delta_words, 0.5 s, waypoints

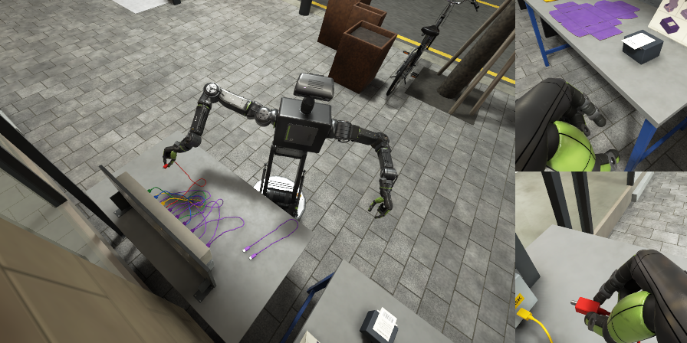R -424 1113 792, -31 78 -54, -85 2 52, 3, tips 17 34 124, 16 60 126, 7 45 62, -10 43 55, -22 42 50. L 712 1129 538, -50 80 -32, -54 0 84, 18, tips 15 -24 124, 15 -70 125, 7 -43 74, -10 -41 66, -21 -39 59. Base. Camera 1310, 6 82 57, 100 -8 0

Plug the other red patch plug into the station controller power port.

R left 40 up 10 near 71 cw 5 close 3t501514495i503485495m500500500r500500500l501499501 L right 0 tipaway 0 close 1t500500500i500500500m500500500r500500500l499500500
